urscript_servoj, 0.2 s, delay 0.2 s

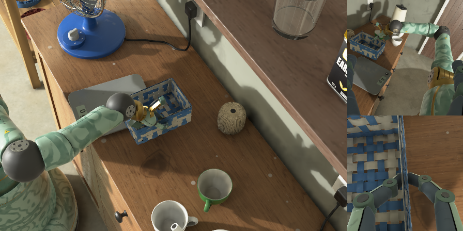R joints 7 109 -3 110 -94 43 -59, 447 -380 913, 64 -4 -77, -5 -100 1, 0, tips 0 -4 96, 0 5 96. L joints 95 42 -11 131 -67 69 -48, 234 53 1193, 18 -97 -15, -94 -21 26, 83, tips 0 50 96, 0 -49 97. Torso joints 237. Camera 69 -1028 2046, 30 48 -83, 87 -50 2
servoj([0.1257, 1.9056, -0.0527, 1.9160, -1.6391, 0.7442, -1.0264]) # right
rq_move(255) # right
set_thumb([0.000, -0.004, 0.096]) # right
set_index([0.000, 0.005, 0.096]) # right
servoj([1.6532, 0.7391, -0.1846, 2.2904, -1.1632, 1.2031, -0.8301]) # left
rq_move(0) # left
set_thumb([0.000, 0.050, 0.096]) # left
set_index([0.000, -0.049, 0.097]) # left
set_torso([0.237])

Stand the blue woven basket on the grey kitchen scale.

servoj([0.1157, 1.9919, 0.0137, 2.2922, -1.9342, 0.8619, -0.4339]) # right
set_thumb([0.000, 0.015, 0.083]) # right
set_index([0.000, -0.024, 0.074]) # right
